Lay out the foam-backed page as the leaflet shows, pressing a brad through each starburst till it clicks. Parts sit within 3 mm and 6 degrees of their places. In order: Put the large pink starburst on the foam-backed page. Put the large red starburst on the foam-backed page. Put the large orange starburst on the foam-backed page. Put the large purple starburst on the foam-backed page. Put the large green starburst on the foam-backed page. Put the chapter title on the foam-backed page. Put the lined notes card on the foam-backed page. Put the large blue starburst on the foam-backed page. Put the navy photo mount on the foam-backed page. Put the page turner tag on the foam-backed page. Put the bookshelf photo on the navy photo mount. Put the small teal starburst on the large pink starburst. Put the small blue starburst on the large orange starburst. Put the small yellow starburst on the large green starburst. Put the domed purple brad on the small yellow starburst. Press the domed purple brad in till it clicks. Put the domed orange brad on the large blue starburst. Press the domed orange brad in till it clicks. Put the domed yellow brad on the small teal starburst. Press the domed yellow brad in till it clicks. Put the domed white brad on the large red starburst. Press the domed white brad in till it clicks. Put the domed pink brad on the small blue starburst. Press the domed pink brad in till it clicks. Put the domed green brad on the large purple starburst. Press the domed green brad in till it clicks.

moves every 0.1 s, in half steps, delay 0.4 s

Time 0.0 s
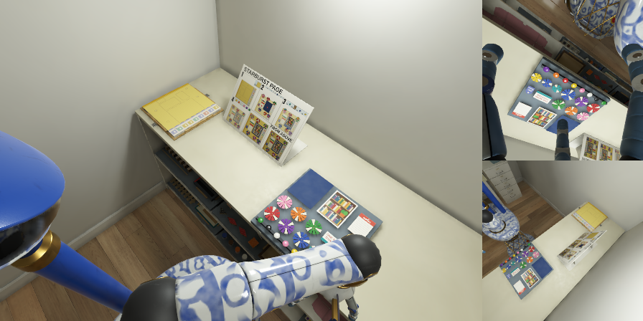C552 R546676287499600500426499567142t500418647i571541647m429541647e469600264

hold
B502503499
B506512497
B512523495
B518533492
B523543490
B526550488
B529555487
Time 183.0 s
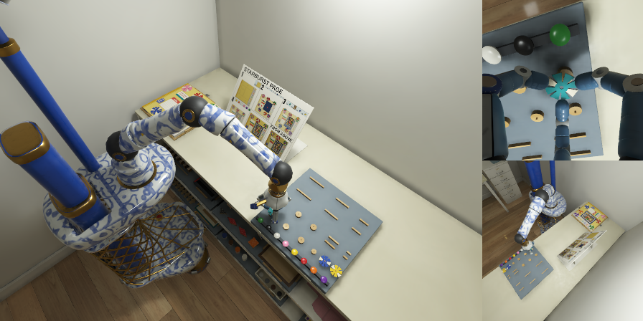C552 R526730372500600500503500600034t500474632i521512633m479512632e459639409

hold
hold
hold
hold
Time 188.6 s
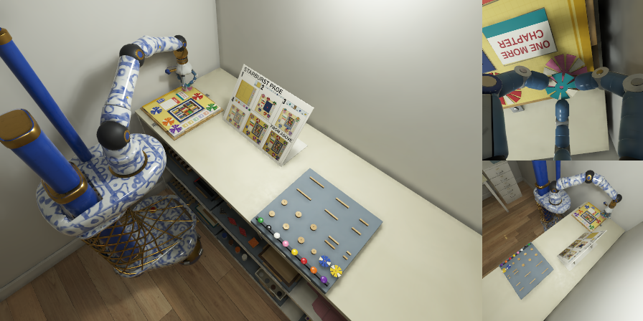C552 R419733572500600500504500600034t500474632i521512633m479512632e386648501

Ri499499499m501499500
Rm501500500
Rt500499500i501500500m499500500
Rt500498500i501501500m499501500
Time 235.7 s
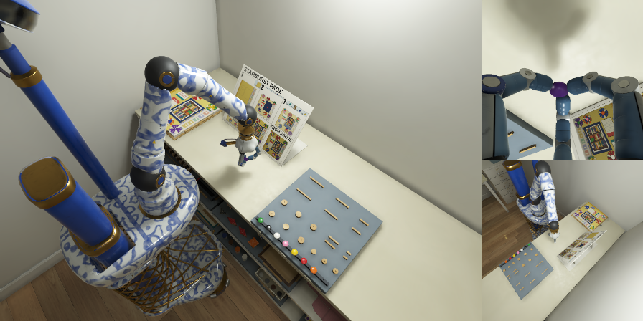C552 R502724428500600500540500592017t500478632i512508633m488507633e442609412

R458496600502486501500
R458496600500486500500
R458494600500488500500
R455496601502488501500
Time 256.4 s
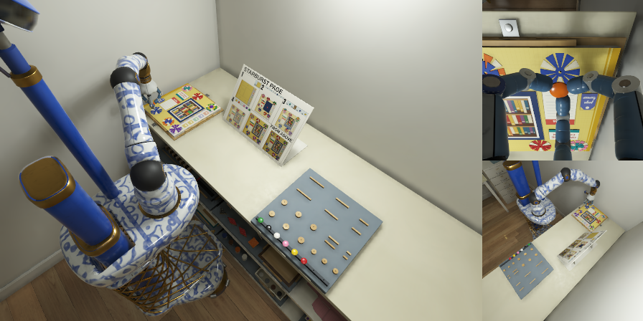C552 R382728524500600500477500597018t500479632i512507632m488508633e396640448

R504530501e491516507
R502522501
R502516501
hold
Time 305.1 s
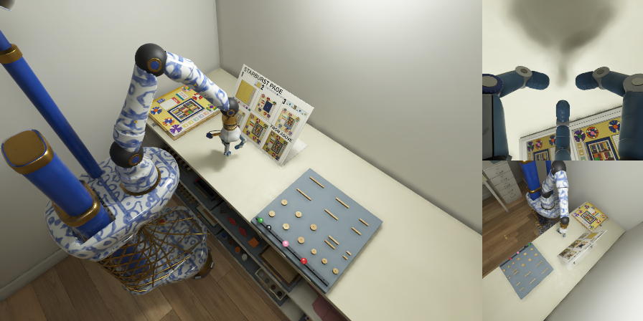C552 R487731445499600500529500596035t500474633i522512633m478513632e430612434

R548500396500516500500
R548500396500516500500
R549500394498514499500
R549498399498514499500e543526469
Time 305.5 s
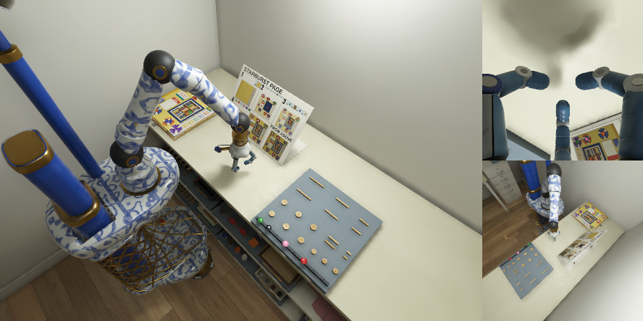C552 R496731426499600500538500593035t500474633i522512633m478513632e438614427

R549498399499514497500e545530465
R550500397499516497500e545534459
R548500396501516498500e543538452
R548500398500514500500
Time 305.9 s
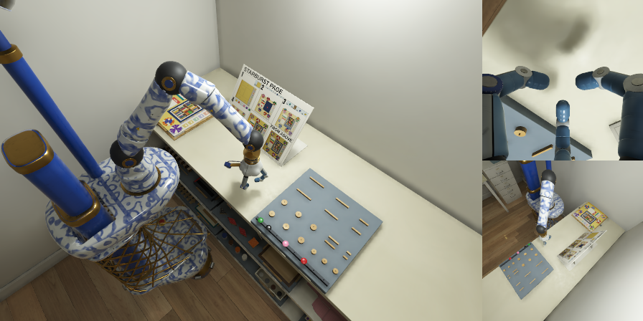C552 R508731402498600500549501587035t500474633i522512633m478513632e447618419

R548498396498514499500
R550498397499516497500
R550500397499516497500
R547500400501514498500
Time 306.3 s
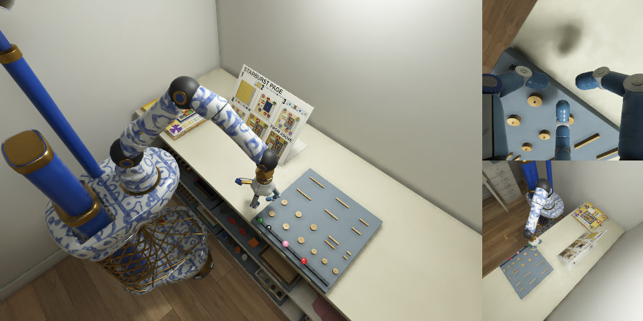C552 R518730380499600500558501581035t500474633i522512633m478513632e457625410

R544500407501512498500
R537500422499512497500
R529500443499508497500
R519500466499504497500
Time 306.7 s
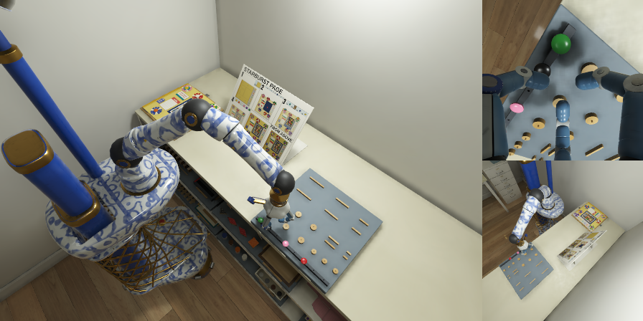C552 R527730361498600500566501576035t500474633i522512633m478513632e465637397

R507500486
hold
hold
hold
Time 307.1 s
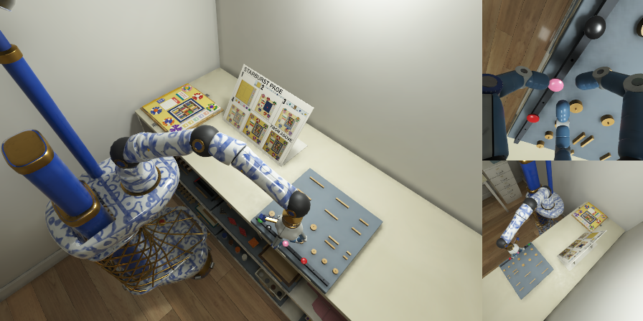C552 R536730342498600500572502569035t500474633i522512633m478513632e470649384

R504514501501502498500
R505530504
R503532503
R499524502
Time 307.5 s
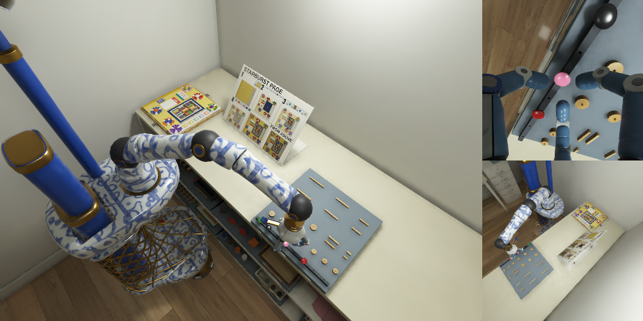C552 R537730340499600500572501569035t500474633i522512633m478513632e471651383

hold
R500504500
hold
Rt500504499i497498499m502498500
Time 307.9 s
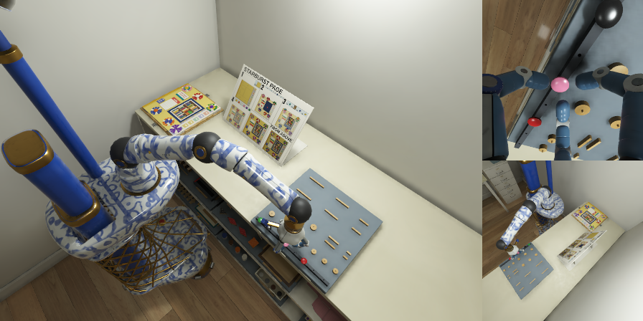C552 R538735340500600500573500568035t500474633i522512633m478513632e471653383

Rt500507499i495497499m504497500
Rt500506500i495497500
Ri496498500m504498500
Rt500498500i496498500m504498500
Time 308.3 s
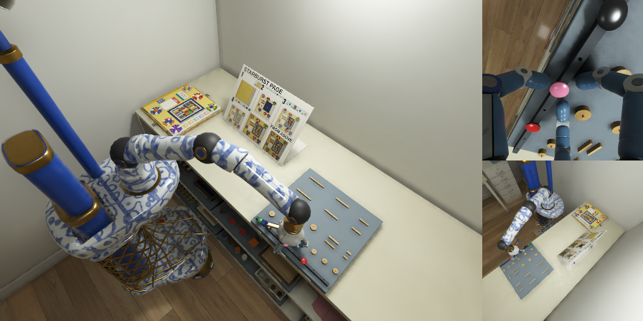C552 R538736340500600500573500568035t500474633i522512633m478513632e472653383

Ri496498500m504498500
Ri496498500m504498500
Rt500499500i496498500m504498500
Ri496497500m504498500
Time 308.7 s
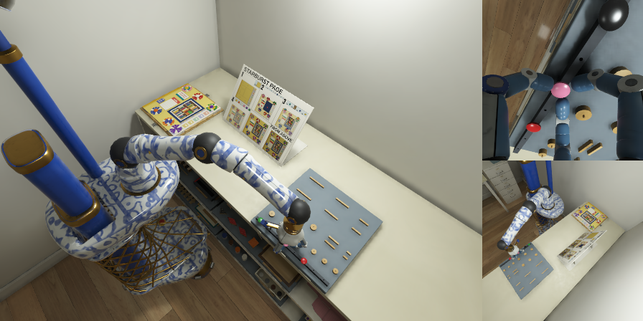C552 R538736340500600500573500568025t500480633i517510633m482510632e471653383

Ri500499500m504497500
Rt500503499i498499498m502499498
Rt500504499i497499498m502499498
hold
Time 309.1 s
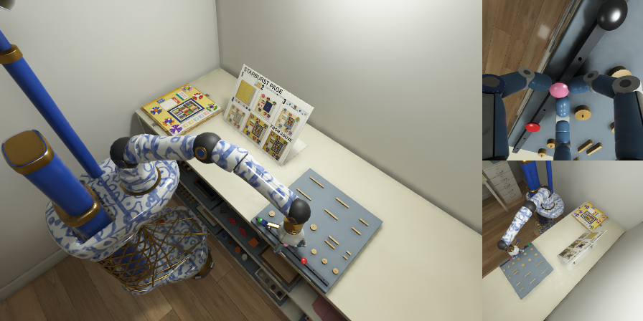C552 R538736340500600500573500568020t500477633i513507633m486508633e472653383

Ri497498498
hold
hold
R500494500
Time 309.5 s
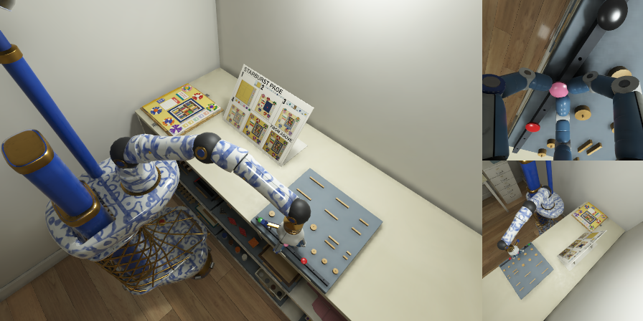C552 R538736340500600500573500568018t500478633i512507633m488508632e472653383

R500490500
R500482500
R499476502
R490468511500498500500
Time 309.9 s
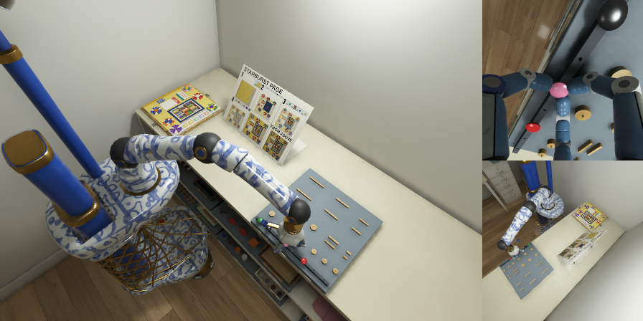C552 R538736340500600500573500568018t500478633i512507632m488508632e472653383

R478466526500496500500
R458476553500492500500e478432554
R439490576500488500500e468420569
R429498589501486503500e456418569
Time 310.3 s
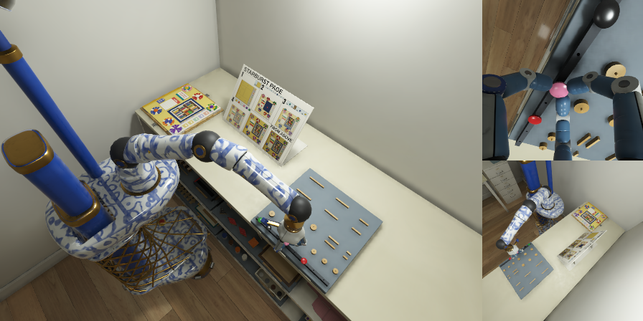C552 R537732341500600500573500568018t500478633i512507632m488508632e471652383

R425498590501486503500e452426561
R425498590499486502500
R424498592499486502500
R424498592501484503500
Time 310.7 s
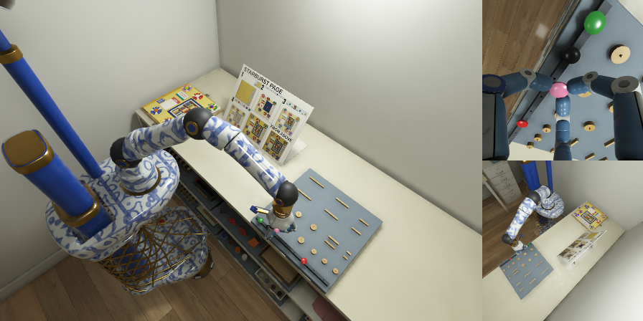C552 R530729350501600500569500572018t500478633i512507632m488508632e466638393

R427498590501484503500
R427498589499486502500
R427498589499486502500
R427498589501486503500
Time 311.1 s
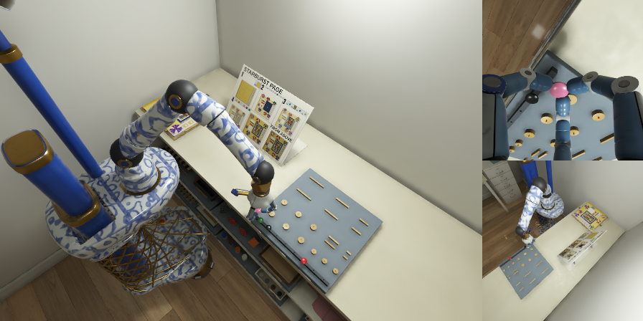C552 R512728371501600500561499579018t500478633i512507632m488508632e455623405

R427500589501486503500t500503498i498498499
R427500590501486503500
R427498590501486503500e441476523
R429498589501486503500
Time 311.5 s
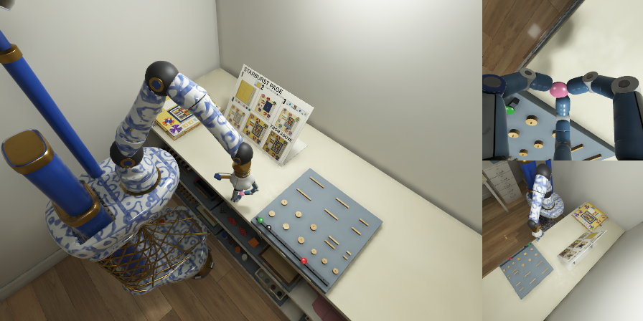C552 R498728388501600500553500585018t500478633i512507632m488508632e441613412

R433500591499486502500
R436500594500486500500
R442498596502486501500
R445498599502486501500
